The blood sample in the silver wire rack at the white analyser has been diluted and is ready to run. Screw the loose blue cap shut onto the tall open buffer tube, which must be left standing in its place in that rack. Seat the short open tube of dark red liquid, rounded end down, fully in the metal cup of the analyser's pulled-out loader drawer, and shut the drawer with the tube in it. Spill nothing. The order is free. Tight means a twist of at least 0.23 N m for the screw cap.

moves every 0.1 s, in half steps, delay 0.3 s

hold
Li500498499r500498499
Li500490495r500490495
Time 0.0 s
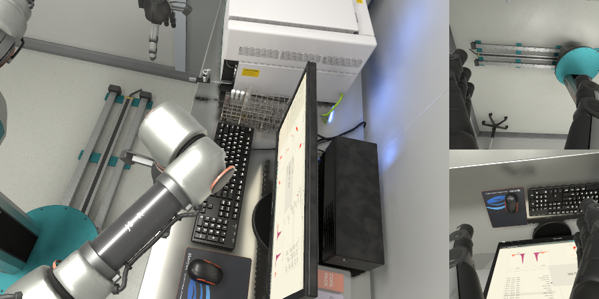C560 R493667316500600500519500598126t500425645i523574647m500574647r477574647e443622252 L471693457500600500481500402126t500576645i523426647m500426647r477426647e396658491

Li500486493r500486493
Li500480489r500480489
Li500484491r500484491
Li500487491r500487491
Li500491492r500491492
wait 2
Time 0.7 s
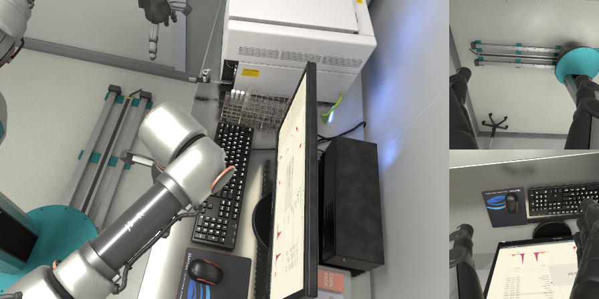C560 R493667316500600500519500598126t500425645i523574647m500574647r477574647e443622251 L471693457500600500481500402126t500576645i523407637m500426647r477407637e396658491

Ri500503499r500503499
Ri500511495r500511495 Li500499500r500499500
Ri500517491r500517491
Ri500520489r500520489
hold
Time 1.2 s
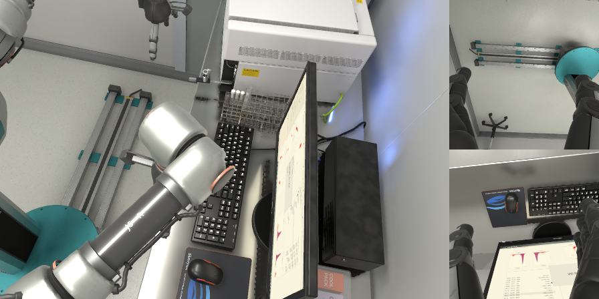C560 R493667316500600500519500598126t500425645i523574647m500574647r477574647e443622251 L471693457500600500481500402126t500576645i523398629m500426647r477398629e396658491

Ri500513490r500513490
Ri500507494r500507494
Ri500504497r500504497
Ri500505496r500505496 Lm500501500
R500504500500494500500t500506500m500494500 L509514496501510491500t500494500m500506500
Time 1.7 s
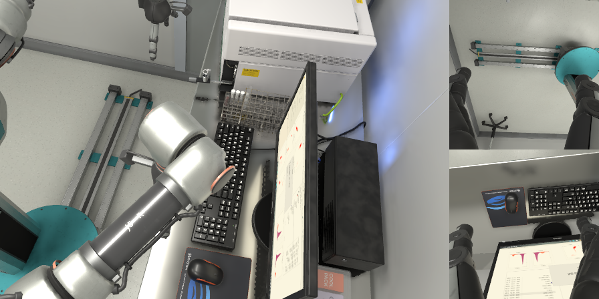C560 R493667316500600500519500598126t500424645i523597634m500574647r477597634e443622251 L471693457500600500481500402126t500576645i523398629m500426647r477398629e396658491

R501510498499482497500t500512500m500489500 L525536490501526477500t500488500m500512500
R500516496498472496500m500489500 L540556478498540463500m500512500e469540499
R499520494498464496500t500510499m500490499 L551568464496550455500t500490499m500511499e463554498
R500524496499458494500t500508499m500489499 L559570448492554450500t500492500m500511500e465554495
R500528496499452494500t500507500m500489500 L563568436491558447500t500493500m500511500
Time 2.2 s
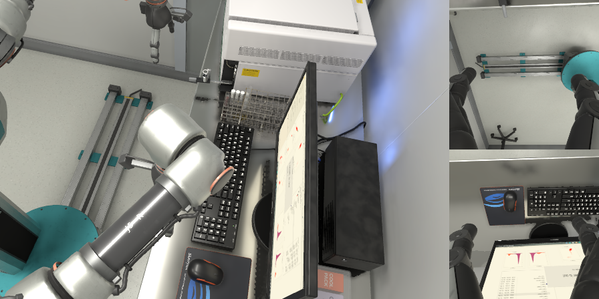C560 R493668316501600499510500600116t500432646i523601631m500566647r477601631e443623251 L476698455512599499468503405116t500568646i523398629m500435647r477398629e394660491

R500530493499448494500t500506500m500488500 L561566427491558444500t500494500m500512500
R500530493497448493500t500506500m500487500 L558562421487558442500t500494500m500512500
R499530494495448492500t500507500m500488500 L553556420488556438500t500493499m500512500
R502530494495448492500t500508500m500488500 L547550426491552432500t500492499m500512500
R502530494495448492500t500509500m500488500 L538544434496550431500t500491500m500512500
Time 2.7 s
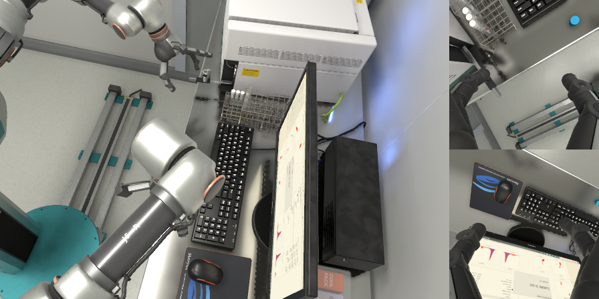C560 R493676314507600500465503594090t500442645i523601631m500550647r477601631e443626247 L493717438550583475429522433089t500557646i523398629m500451647r477398629e387671490

R499532494494448491500t500509500m500488500 L529538440500546429500t500491500m500512500
R500530493492450490500t500509500m500488500 L520532451506544428500t500490500m500512500
R500530493493450488500t500509500m500488500 L513526461511542427500t500491500m500505500
R499530494493448488500t500509500m500489500 L507520471516538427500t500491500m500505500e525540483
R500530493490450489500t500511500m500495500 L501514477520536427500t500489500
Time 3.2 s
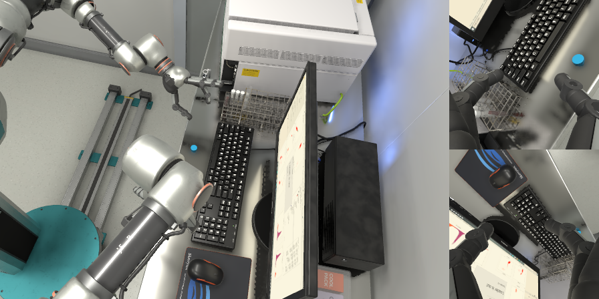C560 R493684313515599499425512565062t500452645i523601631m500532647r477601631e443631242 L504729418570543443433567468061t500547645i523398629m500468647r477398629e389679488

R500530493489450488500t500511500m500496500 L496510481525538431500t500488500
R499530494487450487500t500512500 L495506485529538433500t500488500
R499530494487452487500t500513500m500498500 L493502486530538434500t500492498i500501501m500514496r500501501
R500530493487452487500t500507500 L491500485532540435500t500498500i500500499m500501500r500500499
R500530493485452486500t500509497i500500499m500485495r500500499 L492500483534542439500t500495499m500506499
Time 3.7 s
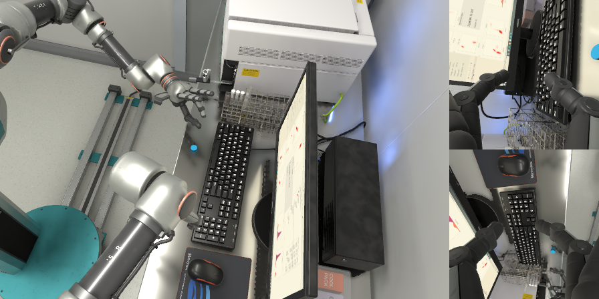C560 R493693311526596501405526520038t500466645i523601631m500521647r477601631e442634236 L505732411562510422487599502041t500533645i523398629m500475647r477398629e396689483

R500530493484452485500t500503499i500501498m500499500r500501498 L494502484538542441500t500499501m500493502
R499530494481452485500t500507498i500501499m500493498r500501499 L495504482539544442500i500496496m500495501r500496496
R499528494479454484500t500515496i500500499m500485494r500500499 L496506481540546445500i500496496r500496496
R500528493480454483500t500500501i500504496m500504501r500504496 L497510482542548449500i500496496r500496496
R500530493479454484500t500499502m500509503e495496492 L498514480543548451500i500496496r500496496
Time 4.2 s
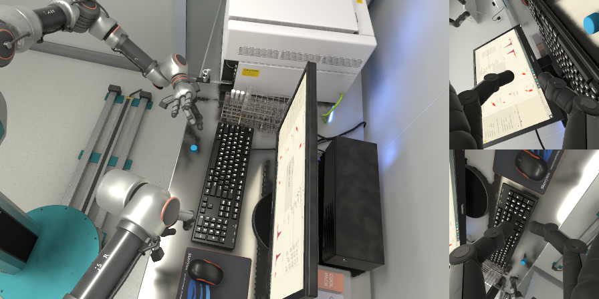C560 R494701309539592502412537470019t500477644i523599633m500513645r477599633e440637232 L502733406532510406552582526030t500527645i523401633m500479646r477401633e407693479

R499530494477456483500i500502498r500502498 L501516479545550453500i500496496r500496496
R499530494476458482500i500502498m500507502r500502498 L502520482548552455500i500496496r500496496
R499530494475458484500t500499500 L502522485550552459500
R499530494473458483500 L502524485551552461500
R498530492471460482500 L505526489551554464500
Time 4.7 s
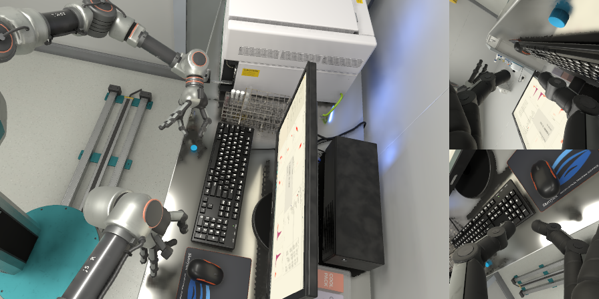C560 R494709308552585503442538429020t500480645i523597634m500518647r477597634e439637230 L500738400499542409593535515034t500527645i523401632m500475647r477401632e421692473

R497530493471460482500 L505526492553554465500i500496496r500496496
R499528494471462482500e504494509 L508524495553552465500
R499526494474466481500e504492512 L507522500553552465500
R499524494477470483500 L508518503554552468500
R500520496480474487500 L510512504550548470500i500496496r500496496
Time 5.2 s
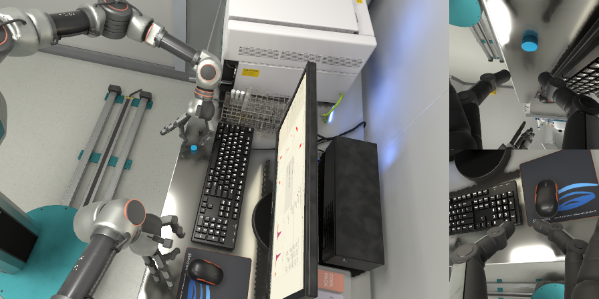C560 R494718306565576505481522404022t500479645i523595635m500519647r477595635e439637230 L501746398484582446596501473034t500527645i523402633m500475647r477402633e436686466

R500516496483478489500 L510510504542540475500
R499512497487484491500 L507508504535532479500
R498508499492492495500 L503504502522520488500
R500502500497496498500 Li500496496r500496496
hold
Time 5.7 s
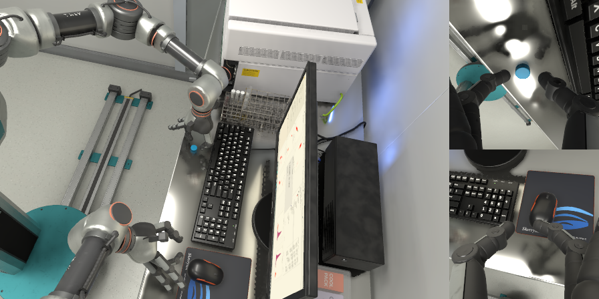C560 R494723304573568508509503400022t500479645i523595635m500519647r477595635e440636232 L504750400497600493574498433034t500527645i523402633m500475647r477402633e445680460

R500500500 L500500500500500500500
Lt500499500i500495496m500501500r500495496
L494504494i500496496r500496496
L485510486
L485514486501500498500i500496496r500496496
L491518492i500498498r500498498
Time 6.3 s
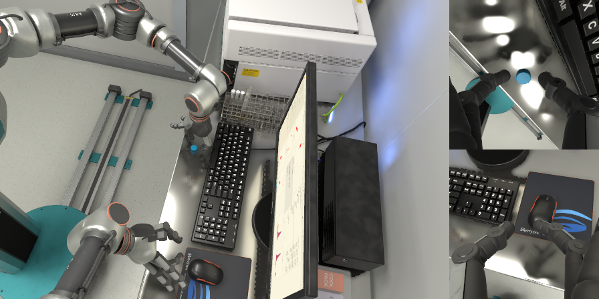C560 R494724304574567509512500401022t500479645i523595635m500519647r477595635e440636232 L504750400500600500570500428034t500527645i523402633m500475647r477402633e447679459

L498520496
L500518500
L500512500i500498498r500498498
hold
hold
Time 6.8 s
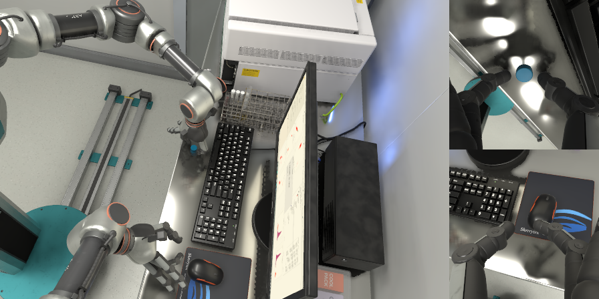C560 R494724304574567509512500401022t500479645i523595635m500519647r477595635e440636232 L502755398501600500570500428033t500526645i523402633m500476647r477402633e447681458

Lt500496500i500494495m500503500r500494495
Lt500494500m500505500
hold
Lt500494500m500505500
Lt500494500m500505500
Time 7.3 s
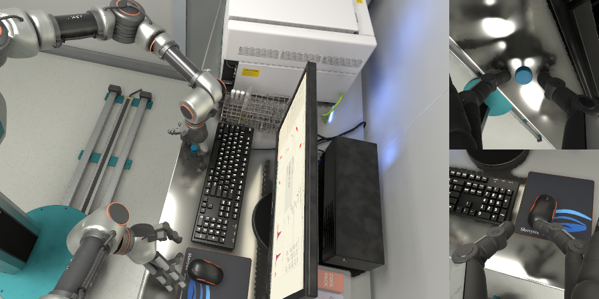C560 R494724304574567509512500401022t500479645i523595635m500519647r477595635e441636232 L502755397501600500570499428031t500525645i523402633m500477646r477402633e447681458

Lt500494500m500505500
Lt500494500m500505500
Lt500497499m500503499
Lt500494498i500502501m500508497r500502501
Lt500491496i500505504m500512495r500505504
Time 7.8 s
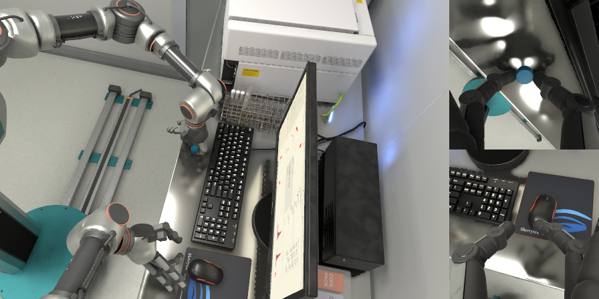C560 R494724304574567509512500401022t500479645i523595635m500519647r477595635e440636232 L502755397501600500570499428020t500520646i523398629m500483647r477398629e447681458

Li500506505m500513495r500506505
Lt500490496i500506505m500513495r500506505
Lt500491497i500506505r500506505
L499506502i500506505r500506505
Li500507505r500507505
L499500502
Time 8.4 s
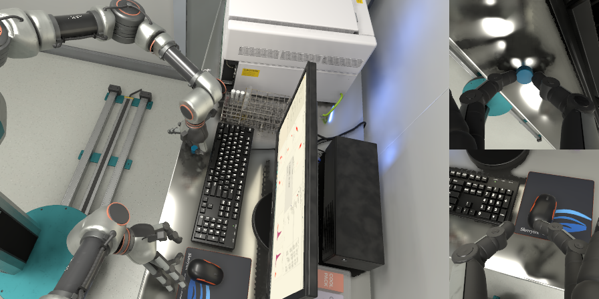C560 R494724304574567509512500401022t500479645i523595635m500519647r477595635e440636232 L502755397501600500570499428017t500519645i523403634m500484646r477403634e447681458

L499482502
L498456499t500493498i500503502m500511496r500503502
L493436496t500495499i500502501m500507498r500502501
L482426491t500496499i500500499m500506498r500499499
L462424481i500498498r500497498
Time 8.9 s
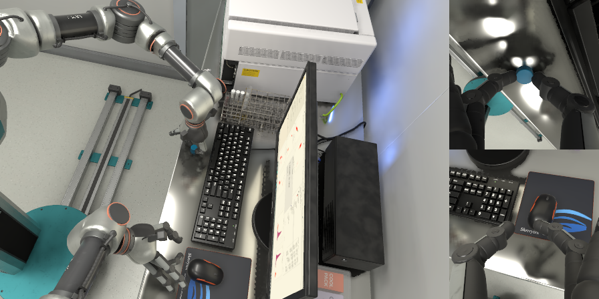C560 R494724304574567509512500401022t500479645i523595635m500519647r477595635e441636232 L502754397501600500570500428017t500519645i523411640m500484646r477411640e447680458

L449426472t500494498i500500499m500508497r500499499
L441426467501500503500t500493498i500504502m500510497r500502501
L434428462t500492497i500507504m500511496
L426438460m500512496r500505503
L418450457499502502500t500491497i500506503m500513495r500505503
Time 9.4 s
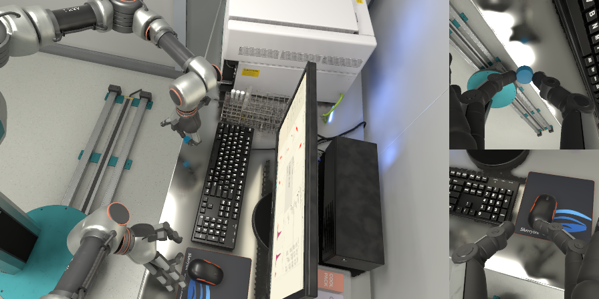C560 R494724304574567509512500401022t500479645i523595635m500519647r477595635e440636232 L494734393501600500570499428018t500519645i523412640m500484646r477411640e446674462

L413464454499504502500
L411478450501504503500r500503501e521498478
L409490449501506503500i500502501
R500498500 L406496450500506504500
R495488504 L408500451500504504500r500503501
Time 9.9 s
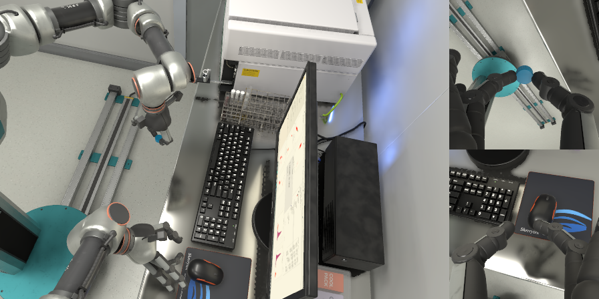C560 R494724304574567509512500401022t500479645i523595635m500519647r477595635e440636232 L473718382501600500569499427017t500519645i523420644m500484646r477417643e448670461

R488480507 L413502454501504503500
R488480507 L426500460501504503500e535504449
R492484505 L444500469499504502500e530484457
R496492502 L470500483
hold
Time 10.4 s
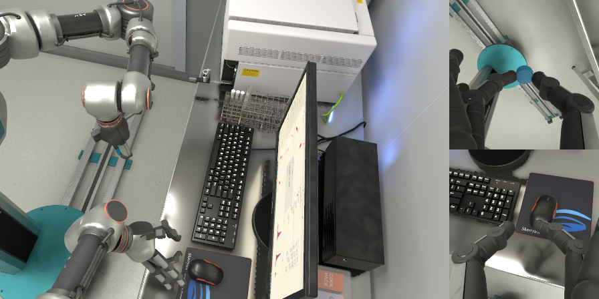C560 R493722305574567509512500401022t500479645i523595635m500519647r477595635e440635232 L448717369500600501566501425017t500518645i523422645m500484646r477421644e456674449

R499500502 Lt500493498m500512496r500501501
Lt500496499i500499499m500508498r500499500
Li500495498m500506498r500496498 B500501500
Li500493497r500494497 B500505501
Li500493496r500493496 B500514503
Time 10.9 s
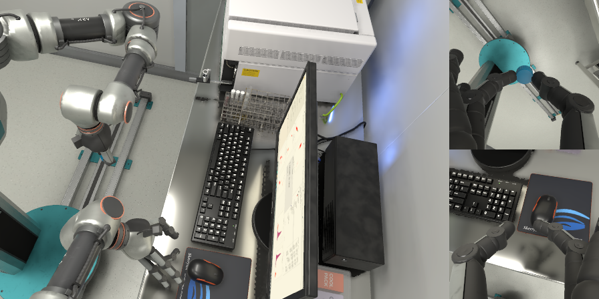C560 R491719306574567509512500401022t500479645i523595635m500519647r477595635e440633233 L440717365500600501564501423017t500518645i523422645m500484646r477422645e460672444

Li500495497r500494497 B500524505
B499533508
B499541510
B501549511
R502500501 B501555512
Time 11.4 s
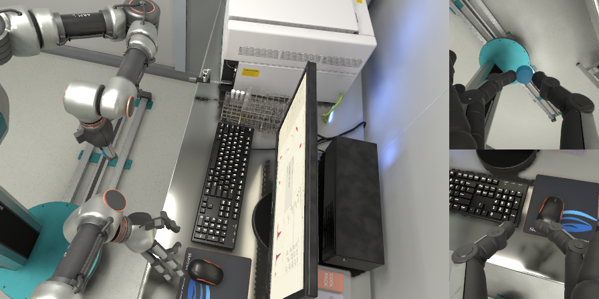C560 R493719312574567510513500401022t500479645i523595635m500519647r477595635e442633239 L441717370499600501565501424018t500519645i523415641m500483647r477415641e461672450

B501559513
B502563514
B502565514
B503566515
B504566515
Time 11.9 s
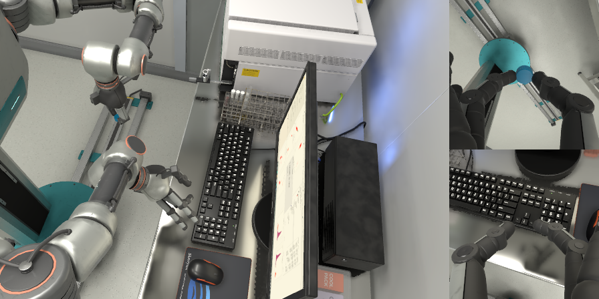C560 R499720346573567513517500401022t500479645i523595635m500519647r477595635e451633271 L445717402499600501568501427018t500519645i523413641m500483647r477413640e460672483

Li500498499r500499499 B505565514
B506562514
B505558513
B505552512
B506545510
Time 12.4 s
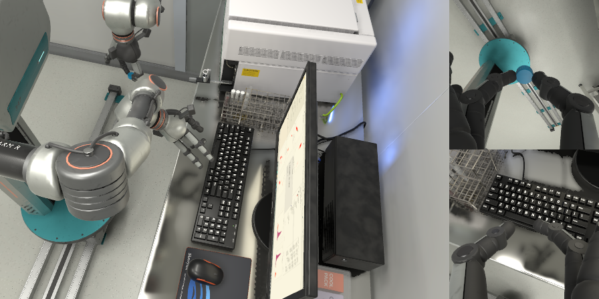C560 R506719391573567517522500403022t500479645i523595635m500519647r477595635e463633313 L449717444499600500572501431018t500519645i523413640m500483647r477413640e460672525

B505537508
B504530507
B503521505
B501512503
hold
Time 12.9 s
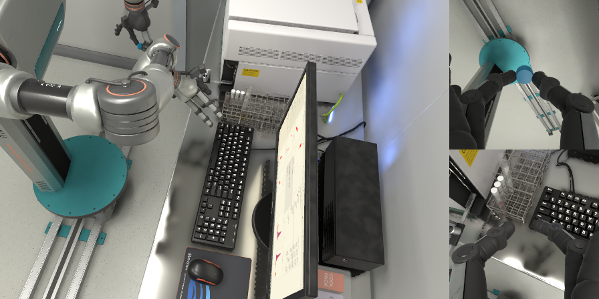C560 R512719425572567520527500404022t500479645i523595635m500519647r477595635e472633344 L452717475499600500575501434018t500519645i523412640m500483647r477412640e460672557

hold
hold
hold
hold
hold
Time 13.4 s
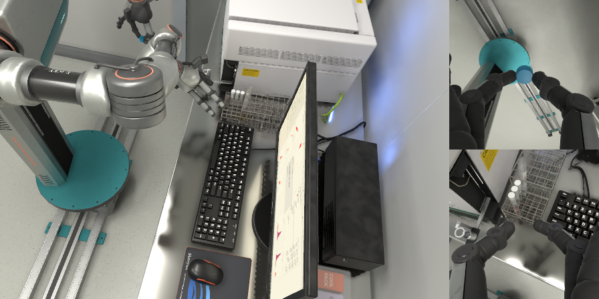C560 R513719433572567520528500404022t500479645i523595635m500519647r477595635e474633352 L452717482499600500576501435018t500519645i523412640m500483647r477412640e459672564

hold
hold
R515514513
R530528530
R537536536
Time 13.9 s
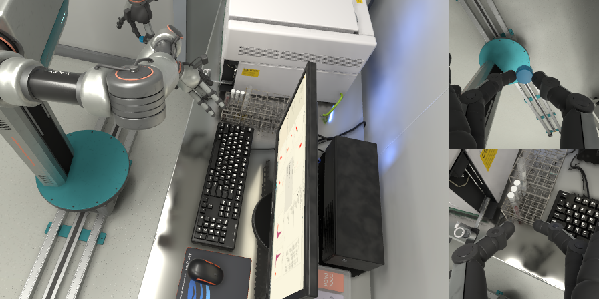C560 R513719433572567521528500404022t500479645i523595635m500519647r477595635e474633352 L453717482499600500576501435018t500519645i523412640m500483647r477412640e460672563

R539538535
R532534524
R526526510
R514516505
hold
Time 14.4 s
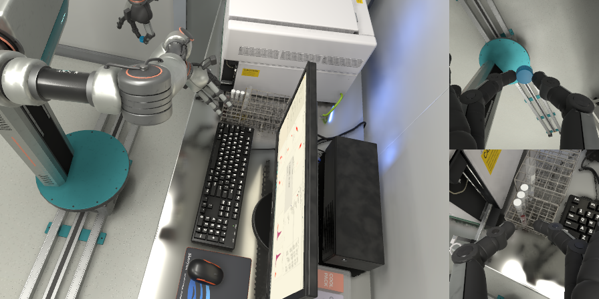C560 R520727440571567520528500404022t500479645i523595635m500519647r477595635e477640359 L453717482499600500576501435018t500519645i523412640m500483647r477412640e460672563

hold
hold
R511510502
R520522505500502500500
R514526505e502512513
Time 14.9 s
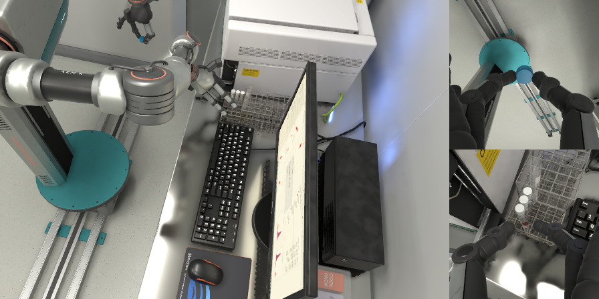C560 R524731441572567521528500404022t500479645i523595635m500519647r477595635e478644361 L453717482499600500576501435018t500519645i523412640m500483647r477412640e460672563

R507524504
R503520500
R500518500
R500512500
R500504500
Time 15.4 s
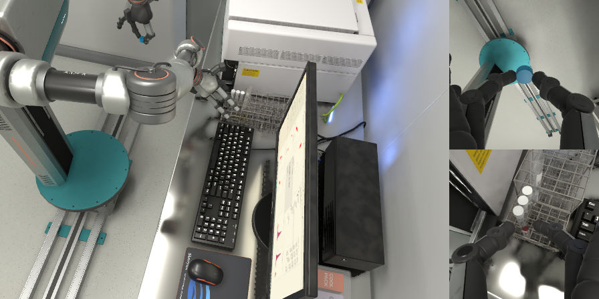C560 R527736442572567520527500404022t500479645i523595635m500519647r477595635e478647364 L453717482499600500576501435018t500519645i523412640m500483647r477412640e460672563

hold
Rt500505500i500507494m500495500r500507494
hold
Rm500495500
Rt500505500m500494500
Rt500505500m500495500
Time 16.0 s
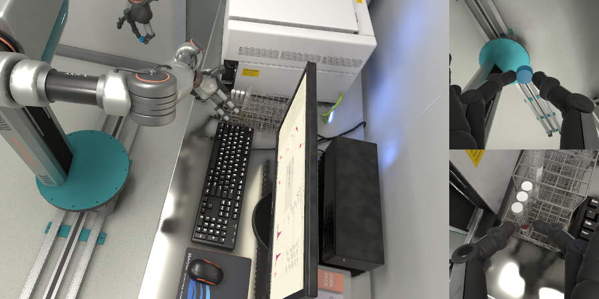C560 R527739442572567520527500404021t500480645i523596635m500519647r477596635e478649364 L453717482499600500576501435018t500519645i523412640m500483647r477412640e460672563

hold
Rt500502499m500495498
Rt500505497i500499500m500489495r500499500
Rt500508496i500496503m500484492r500496503
Ri500493505m500486493r500493505
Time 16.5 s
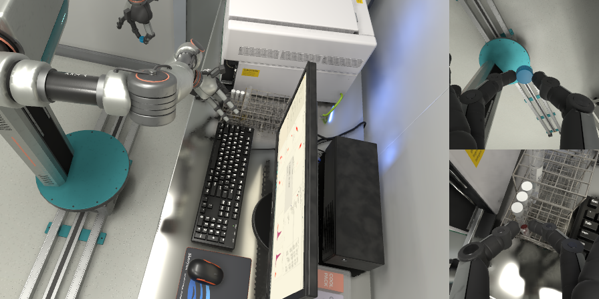C560 R527738442572567520527500404009t500486645i523600631m500512647r477600631e478649364 L453717482499600500576501435018t500519645i523412640m500483647r477412640e460672563

Rt500509496i500494504m500487494r500494504
Ri500497502r500497502
Rt500509497i500499500r500499500
hold
hold
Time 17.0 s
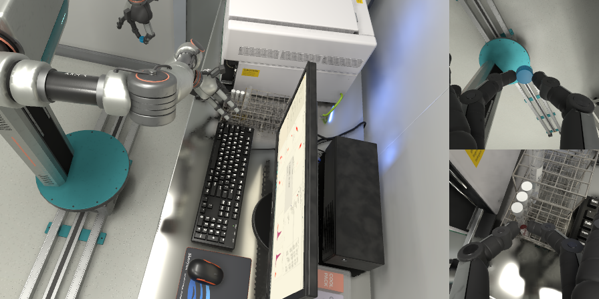C560 R527738442572567520527500404006t500486644i523590639m500510646r477590639e478649364 L453717482499600500576501435018t500519645i523412640m500483647r477412640e460672563

R500482500
R500466500
R500456500
R499452501
R493450505501498501500e495462493
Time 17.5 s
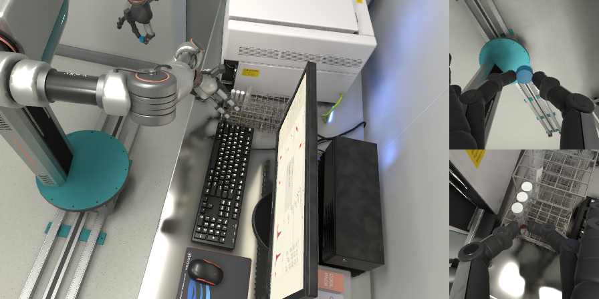C560 R527737442572567520527500404006t500487645i523585643m500510646r477585643e478648364 L453717482499600500576501435018t500519645i523412640m500483647r477412640e460672563

R484452509501494501500e494458495
R471452517500490500500
R460454523500488500500
R456460528500488500500
R452468529500486500500
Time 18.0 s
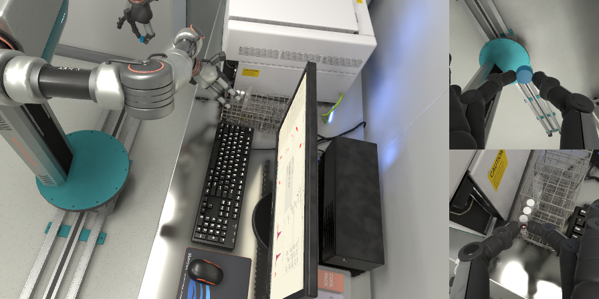C560 R525724443571567522529501404006t500487645i523584643m500510646r477584643e477638362 L453717482499600500576501435018t500519645i523412640m500483647r477412640e459672564

R451478531500486500500
R451490531499488501500
R451496531500490500500e501492523
R453500531500490500500e501494525
R460500526500492500500e501498523
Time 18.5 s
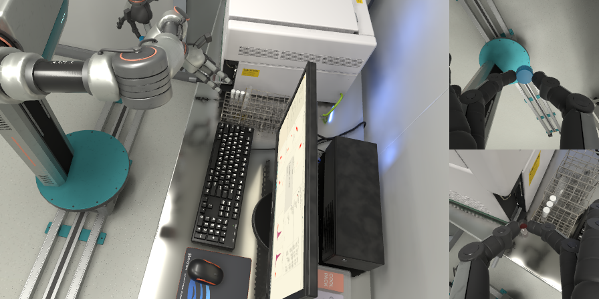C560 R513714451568567530541500409006t500487645i523584643m500510646r477584643e476631362 L453717482499600500576501435018t500519645i523412640m500483647r477412640e460672564

R468500520500494500500
R484502509500496500500
R496502502
hold
R500500500
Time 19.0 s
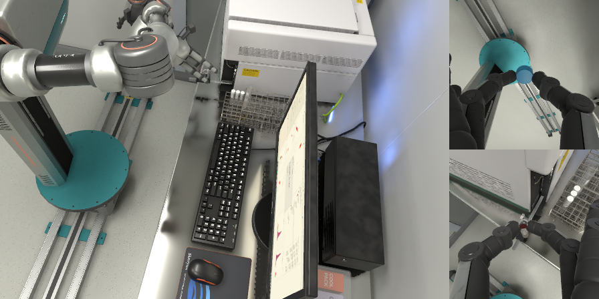C560 R501713459565567536548500412006t500487645i523584643m500510646r477584643e476630368 L453717482499600500576501435018t500519645i523412640m500483647r477412640e460672564

hold
Rt500509496i500504497m500488495r500504497
hold
hold
R510502504 Lt500496499m500508497
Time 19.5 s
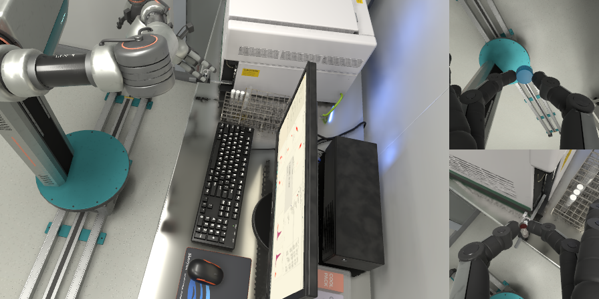C560 R500713459565567536549500413006t500487645i523584643m500510646r477584643e476630369 L453717482499600500576501435018t500519645i523412640m500483647r477412640e460672563

R519502509
R520504510
R522504509499500499500
R519502509
R516502509
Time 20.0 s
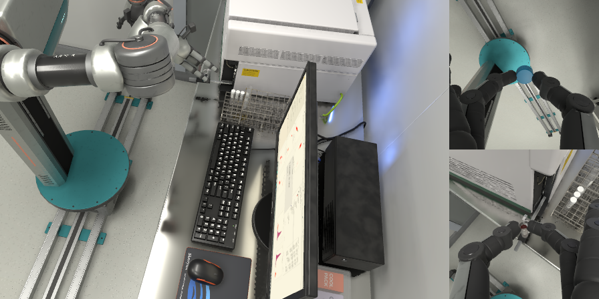C560 R502714460565567536549500413006t500487644i523583643m500510646r477584643e476630369 L453717482499600500576501435018t500519645i523412640m500484646r477412640e460672563

hold
R503502500
R500508500
R500514500
R500516500
